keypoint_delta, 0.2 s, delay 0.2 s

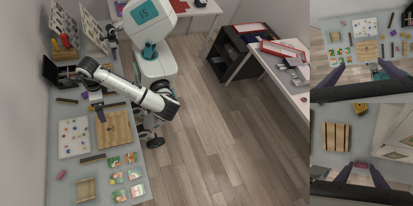R -249 1091 1131, 0 100 0, -33 0 94, 66. L -176 696 385, 0 100 0, -28 0 96, 128. Base. Camera 1121, 9 85 52, 99 -10 0

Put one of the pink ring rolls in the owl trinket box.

R500500500494500518507500482 B500500500
